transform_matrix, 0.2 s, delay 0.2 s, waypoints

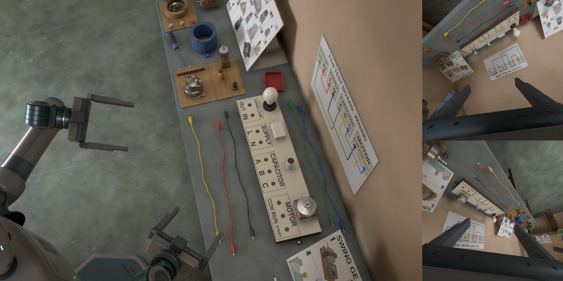R 492 -250 430, 70 30 -65, -28 95 14, 128. L 538 115 467, 68 -68 -28, 74 63 24, 128. Base. Camera 381 -565 1555, 25 38 -89, 73 -68 -8
right matrix: -0.656 -0.284 0.699 0.492 -0.090 0.949 0.302 -0.250 -0.749 0.135 -0.648 0.430; gripper: 0.128
left matrix: -0.016 0.737 0.676 0.538 0.372 0.632 -0.680 0.115 -0.928 0.241 -0.284 0.467; gripper: 0.128
base: 0.000 0.000 0.000

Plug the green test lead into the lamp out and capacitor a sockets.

right matrix: -0.657 -0.284 0.698 0.493 -0.091 0.949 0.301 -0.249 -0.748 0.134 -0.650 0.430
left matrix: -0.016 0.737 0.676 0.540 0.370 0.632 -0.681 0.115 -0.929 0.239 -0.283 0.466
base: 0.042 0.041 -0.069
